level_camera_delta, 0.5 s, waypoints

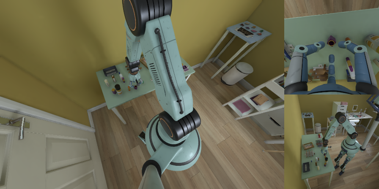R -59 674 462, 0 100 1, -99 0 16, 42, tips 0 -29 146, 25 14 146, -25 15 146. Base. Camera 744, 0 88 47, 100 0 0

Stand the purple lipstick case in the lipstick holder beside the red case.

R499541500499497500501t500500500i500500500m499501500
